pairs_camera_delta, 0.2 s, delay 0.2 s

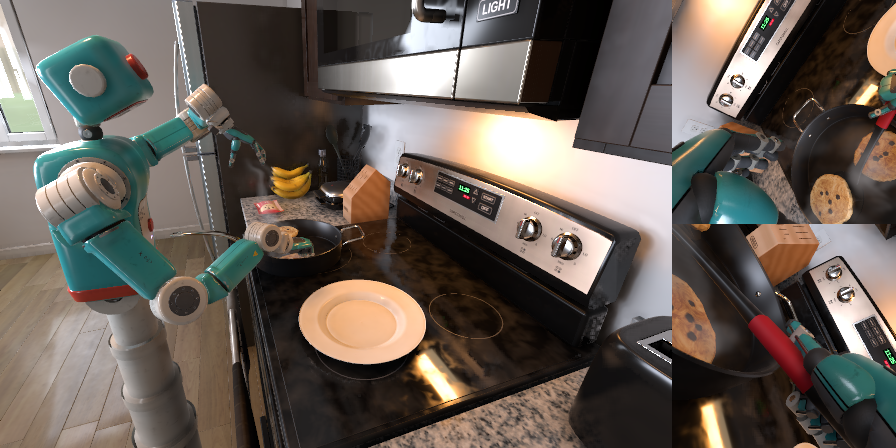R -78 93 830, 26 80 54, 61 -57 55, 0, tips 43 64 51, 14 26 44, 3 26 42, -6 25 39, -16 24 35. L -220 -150 813, 0 92 40, -94 13 -30, 63, tips 10 8 81, 14 -69 82, 3 -70 83, -8 -70 80, -19 -69 68. Camera 486, 0 -92 -40

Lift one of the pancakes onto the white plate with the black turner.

R: position x=+17 y=-8 z=-25 rotation rx=+5.0 ry=-0.8 rz=+1.7 thumb thumb_x=-1 thumb_y=+0 thumb_z=+1 index index_x=+0 index_y=+4 index_z=-5 middle middle_x=+1 middle_y=+1 middle_z=-1 ring ring_x=-1 ring_y=-1 ring_z=-1 little little_x=+2 little_y=+1 little_z=+2 | L: position x=+0 y=+0 z=-1 rotation rx=+0.1 ry=+0.0 rz=-0.1
